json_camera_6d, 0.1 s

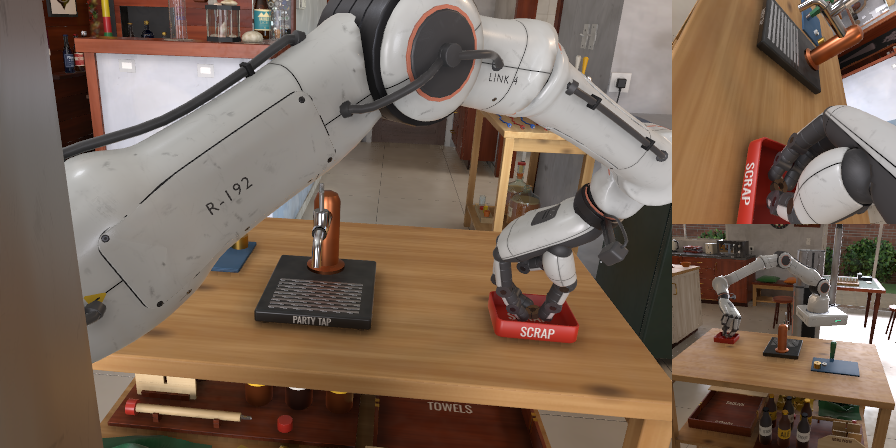R 306 129 865, 22 81 54, -82 -15 55, 10, tips 21 51 176, 34 82 178, 9 83 178, -14 61 79, -31 60 72. Camera 443, 3 -94 -34
{"arm": {"position": [0.306, 0.129, 0.865], "rotation": [-0.525, 0.567, -0.635, -0.823, -0.146, 0.549], "gripper": 0.010, "thumb": [0.021, 0.051, 0.176], "index": [0.034, 0.082, 0.178], "middle": [0.009, 0.083, 0.178], "ring": [-0.014, 0.061, 0.079], "little": [-0.031, 0.060, 0.072]}}

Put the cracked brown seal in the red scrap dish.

{"arm": {"position": [0.306, 0.130, 0.866], "rotation": [-0.524, 0.569, -0.634, -0.823, -0.146, 0.548], "gripper": 0.009, "thumb": [0.021, 0.050, 0.176], "index": [0.034, 0.083, 0.178], "middle": [0.009, 0.084, 0.178], "ring": [-0.014, 0.061, 0.079], "little": [-0.031, 0.060, 0.072]}}
